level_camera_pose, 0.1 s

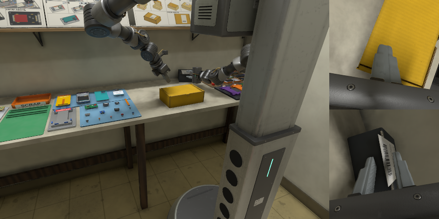R 179 389 1404, -52 15 84, -1 -98 17, 28. L 23 337 1078, 48 82 32, 56 0 -83, 0. Base. Camera 463, 0 44 90, 100 -1 0
R545597601448515584499402517028 L506584519548582532556500417000 B500500500

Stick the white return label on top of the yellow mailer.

R545597601448515584499402517000
